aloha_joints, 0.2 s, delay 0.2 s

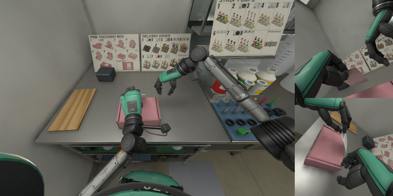R joints 60 28 -46 94 79 -84 -35, 493 -32 155, 0 -1 -100, 9 100 -1, 30, tips 15 25 124, 21 69 125, 4 70 125, -12 70 122, -27 72 109. L joints -8 15 -41 135 -77 -59 67, 432 98 186, 82 15 -55, -52 -19 -83, 0, tips 15 -41 123, 21 -51 125, 4 -54 125, -12 -56 121, -28 -50 110. Torso joints 274. Base. Head 7 42. Camera 123 10 507, 67 9 -74, 12 -99 -1
[-0.146, 0.254, -0.715, 2.364, -1.338, -1.034, 1.164, 0.00, 0.015, -0.041, 0.123, 0.021, -0.051, 0.125, 0.004, -0.054, 0.125, -0.012, -0.056, 0.121, -0.028, -0.050, 0.110, 1.040, 0.483, -0.796, 1.632, 1.375, -1.473, -0.613, 0.31, 0.015, 0.025, 0.124, 0.021, 0.069, 0.125, 0.004, 0.070, 0.125, -0.012, 0.070, 0.122, -0.027, 0.072, 0.109, 0.274, 0.000, 0.000, 0.000, 0.120, 0.733]

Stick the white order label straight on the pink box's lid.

[-0.209, 0.329, -0.758, 2.276, -1.546, -1.042, 1.408, 0.00, 0.016, -0.049, 0.120, 0.020, -0.042, 0.121, 0.004, -0.051, 0.123, -0.012, -0.056, 0.121, -0.027, -0.051, 0.110, 1.041, 0.482, -0.795, 1.632, 1.375, -1.474, -0.613, 0.31, 0.015, 0.025, 0.125, 0.021, 0.068, 0.125, 0.004, 0.070, 0.125, -0.012, 0.070, 0.122, -0.027, 0.072, 0.109, 0.274, 0.000, 0.000, 0.000, 0.120, 0.733]
